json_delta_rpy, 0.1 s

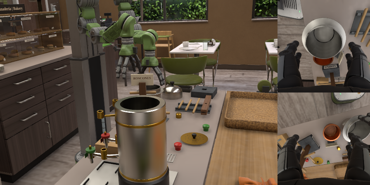R 458 -391 1001, 0 0 -100, 7 100 0, 126, tips 18 -74 147, 18 74 147, -18 74 147, -18 -74 147. L 481 -208 904, 1 -10 -99, 99 15 0, 126, tips 18 74 147, 18 -74 147, -18 -74 147, -18 74 147. Base. Camera 1192 -1611 1331, -47 83 -29, 88 48 -5

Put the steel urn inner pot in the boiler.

{"left": {"position": {"x": -0.2, "y": 0.2, "z": -4.0}, "rotation": {"roll": -0.1, "pitch": -0.2, "yaw": -0.2}}}
